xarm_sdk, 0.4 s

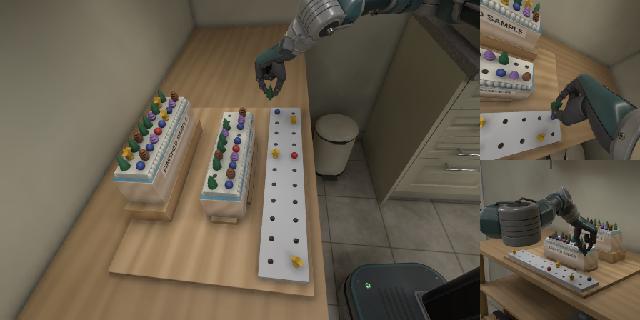R 498 -428 144, 1 0 -100, 81 -58 1, 6, tips 15 31 124, 16 59 125, 7 44 66, -10 42 59, -21 40 54. Camera 549 145 518, 7 -66 -75, -100 1 -10
arm.set_servo_cartesian([498.3, -427.8, 143.8, 179.5, 0.0, 54.3])
arm.set_gripper_position(49)
arm.move_thumb(15.3, 31.1, 124.1)
arm.move_index(16.0, 59.4, 125.0)
arm.move_middle(6.7, 43.8, 66.4)
arm.move_ring(-9.7, 41.8, 59.3)
arm.move_little(-21.4, 40.2, 54.0)

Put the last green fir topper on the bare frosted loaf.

arm.set_servo_cartesian([576.0, -390.5, 168.7, 179.3, -0.2, 53.0])
arm.set_gripper_position(0)
arm.move_thumb(15.4, 36.5, 122.4)
arm.move_index(16.3, 55.0, 123.8)
arm.move_middle(6.6, 43.7, 67.1)
arm.move_ring(-9.8, 41.9, 59.0)
arm.move_little(-21.0, 40.2, 54.0)
